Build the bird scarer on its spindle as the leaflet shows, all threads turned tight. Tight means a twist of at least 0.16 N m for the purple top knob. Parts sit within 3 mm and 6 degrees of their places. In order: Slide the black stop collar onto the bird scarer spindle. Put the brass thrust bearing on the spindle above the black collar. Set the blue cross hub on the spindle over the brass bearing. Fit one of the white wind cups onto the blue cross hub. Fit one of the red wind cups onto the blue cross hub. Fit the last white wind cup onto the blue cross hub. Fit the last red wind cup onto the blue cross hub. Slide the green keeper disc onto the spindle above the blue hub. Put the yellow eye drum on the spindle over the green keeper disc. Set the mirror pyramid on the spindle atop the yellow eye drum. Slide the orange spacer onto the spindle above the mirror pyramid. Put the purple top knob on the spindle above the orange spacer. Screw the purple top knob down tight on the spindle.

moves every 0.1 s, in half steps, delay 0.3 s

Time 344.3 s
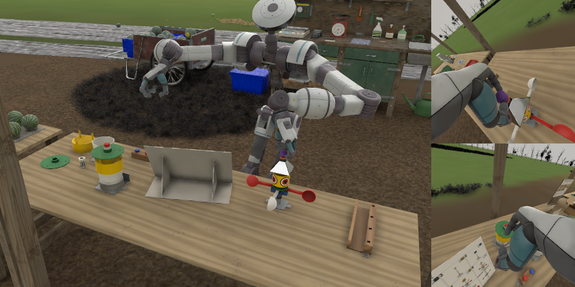C527 R427659686512593464405500469020t524530633i525587635m508554593e427638823 L581704624500600501456499590019t525469633i525414636m509446593e681659673

Lt499499500i500502500
L499500502500502500500t500495500i501505500
Lt500495500i501505500
L500500500500506500500i501505500
L501500498500524500500t500502499i500501499
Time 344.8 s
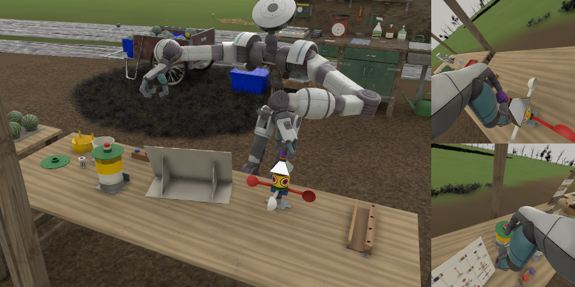C527 R427659686512593464405500469020t524530633i525587635m508554593e427638823 L581704624500600501456499590018t524469633i525415636m509446593e681659673

L502500497500546500500t500500498i500503498m500500499
L502500497499576502500t500496498i500505497m500500496
L501500498500598504500t500493498i501506498e593458547
L501498498500604504500m500500496
